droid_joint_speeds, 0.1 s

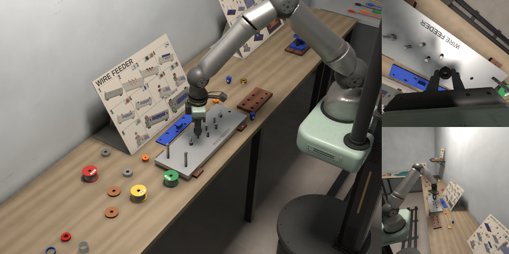R joints -32 40 16 96 -15 46 17, 438 381 71, 0 0 -100, -61 79 0, 28. Torso joints 501. Base. Camera -333 1532 1201, 44 -64 -63, -82 -57 0

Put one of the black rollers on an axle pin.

[-0.01, 0.02, -0.01, 0.00, 0.00, -0.02, 0.01, 0.83, -0.001, 0.000, 0.000, 0.00]
